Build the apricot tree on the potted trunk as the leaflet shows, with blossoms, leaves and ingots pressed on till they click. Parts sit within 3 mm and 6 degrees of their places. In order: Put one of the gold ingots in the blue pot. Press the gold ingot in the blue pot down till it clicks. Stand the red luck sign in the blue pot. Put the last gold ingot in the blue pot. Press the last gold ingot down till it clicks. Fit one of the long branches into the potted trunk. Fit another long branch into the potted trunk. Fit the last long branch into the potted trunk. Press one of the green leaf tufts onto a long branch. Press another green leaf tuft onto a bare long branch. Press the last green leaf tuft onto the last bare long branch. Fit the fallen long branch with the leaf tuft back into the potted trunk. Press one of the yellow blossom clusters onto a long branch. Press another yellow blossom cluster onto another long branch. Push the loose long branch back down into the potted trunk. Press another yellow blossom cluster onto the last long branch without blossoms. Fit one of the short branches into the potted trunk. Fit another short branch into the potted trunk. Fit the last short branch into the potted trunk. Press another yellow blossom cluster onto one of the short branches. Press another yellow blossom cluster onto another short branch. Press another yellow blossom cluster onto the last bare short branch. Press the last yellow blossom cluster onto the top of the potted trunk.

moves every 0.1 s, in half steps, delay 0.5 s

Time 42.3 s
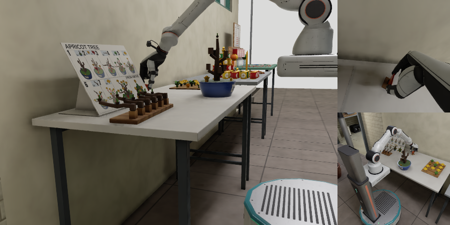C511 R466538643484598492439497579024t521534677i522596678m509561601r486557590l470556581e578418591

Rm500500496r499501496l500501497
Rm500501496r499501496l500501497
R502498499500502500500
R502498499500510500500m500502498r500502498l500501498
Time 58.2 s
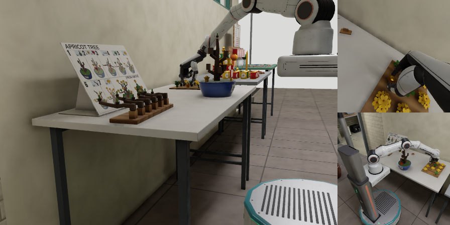C511 R527543714495599484405500532013t521542676i522590678m509562602r486557591l470556582e609438636

R512444473i501491498m500500496r500501496l500501497
R521446447m500500496r499501496l500501497
R531454421m500500496r499501497l500501497
R537464406
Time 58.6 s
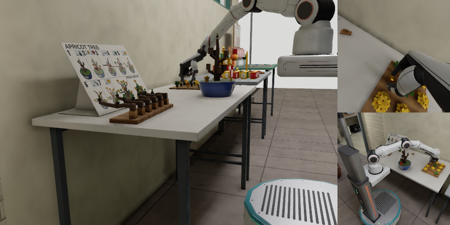C511 R527540714494599484405500532012t522542676i522590678m510562597r486557586l470557578e609435635

R541470401497498499500m499502498r500502498l500501498
R542476399
R542482399
R543486398m500500499r499502499
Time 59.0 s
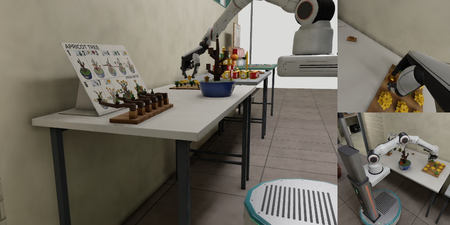C511 R532529703494599485405499533013t522542676i522590678m510562592r486558582l470558574e613417628

R545488397
R545488397
R546490398
R544488402
